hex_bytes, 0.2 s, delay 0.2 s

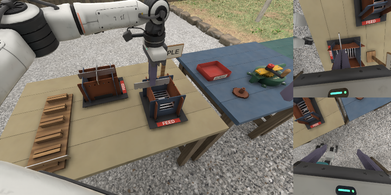R 360 184 160, 0 100 0, 97 0 -26, 128. L 23 352 408, 0 100 -1, -26 1 97, 3. Head 15 48. Camera 1353, 0 74 67, 100 0 0

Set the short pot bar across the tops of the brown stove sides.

80080080080080080000072A82F8817EE7FE80FFFF800800
